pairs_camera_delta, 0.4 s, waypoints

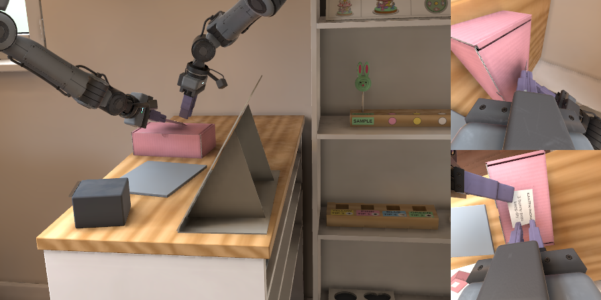R -120 -113 1889, -27 88 38, 28 -31 91, 17. L -198 -97 1890, 57 19 80, 22 -97 8, 0. Base. Camera 534, -5 -96 -28

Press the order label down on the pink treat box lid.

R: position x=-18 y=+28 z=+14 rotation rx=+0.0 ry=+0.1 rz=+0.0 | L: position x=+1 y=+16 z=+7 rotation rx=+0.0 ry=-0.7 rz=-0.1
